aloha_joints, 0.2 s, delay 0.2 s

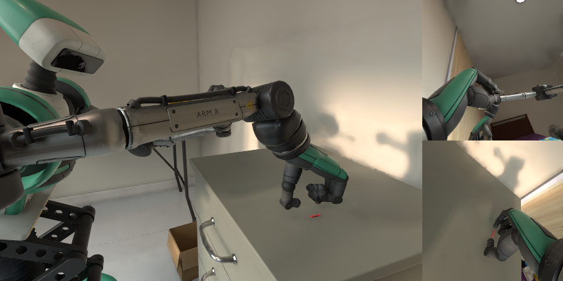R joints -18 106 42 98 87 -57 26, 611 -411 14, 0 0 -100, 100 -6 0, 17, tips 17 25 106, 17 70 107, 6 43 74, -10 40 66, -22 39 59. L joints 77 0 -44 66 157 -65 -74, 510 -173 167, -50 -87 -5, -9 11 -99, 0, tips 15 -40 124, 24 -52 126, 6 -55 125, -9 -41 61, -21 -40 55. Torso joints 91. Camera 327 -725 263, 30 91 -30, 95 -32 -2
[1.335, 0.002, -0.773, 1.158, 2.742, -1.134, -1.296, 0.00, 0.015, -0.040, 0.124, 0.024, -0.052, 0.126, 0.006, -0.055, 0.125, -0.009, -0.041, 0.061, -0.021, -0.040, 0.055, -0.308, 1.843, 0.732, 1.714, 1.526, -0.997, 0.453, 0.18, 0.017, 0.025, 0.106, 0.017, 0.070, 0.107, 0.006, 0.043, 0.074, -0.010, 0.040, 0.066, -0.022, 0.039, 0.059, 0.091]

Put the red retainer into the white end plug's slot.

[1.336, 0.001, -0.772, 1.156, 2.742, -1.135, -1.296, 0.00, 0.015, -0.044, 0.123, 0.023, -0.049, 0.125, 0.006, -0.053, 0.124, -0.010, -0.040, 0.062, -0.021, -0.040, 0.055, -0.336, 1.860, 0.735, 1.671, 1.577, -0.973, 0.368, 0.18, 0.016, 0.024, 0.106, 0.017, 0.070, 0.107, 0.006, 0.043, 0.075, -0.010, 0.040, 0.066, -0.021, 0.039, 0.059, 0.091]
